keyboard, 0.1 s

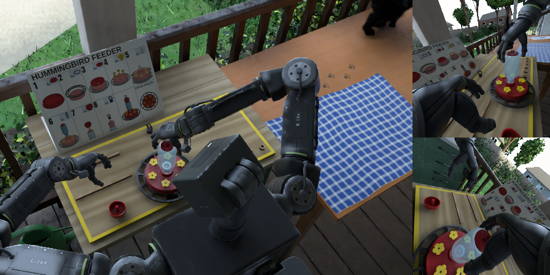R -29 1093 742, 4 100 -3, -93 5 37, 67, tips 13 -1 104, 20 79 105, 6 79 105, -8 34 54, -18 33 49. L -215 1108 649, 49 87 -7, -15 0 -99, 50, tips 13 -8 104, 20 -71 105, 5 -70 105, -8 -34 55, -18 -33 50. Base. Camera 1281, 7 81 59, 100 -8 0

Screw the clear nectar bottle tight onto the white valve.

R> a1 r1 q8 L> x1
